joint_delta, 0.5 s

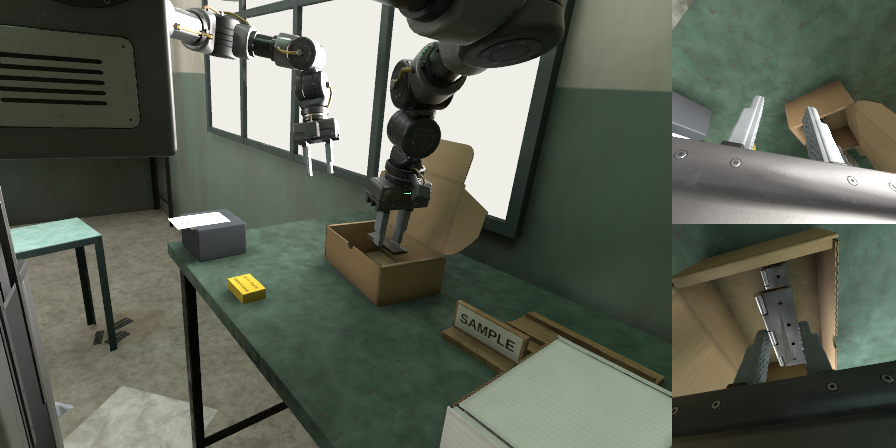R joints 88 1 -110 81 -60 3 81, 523 20 102, 0 18 -98, -100 1 0, 33. L joints 89 54 -97 98 -69 13 4, 512 329 171, -1 -34 -94, 76 -62 22, 44. Torso joints 799. Base. Camera 95 -570 372, 44 84 -33, 89 -45 6

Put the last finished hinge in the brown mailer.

R441482459435549481457469 L497500499499503498498500 T502
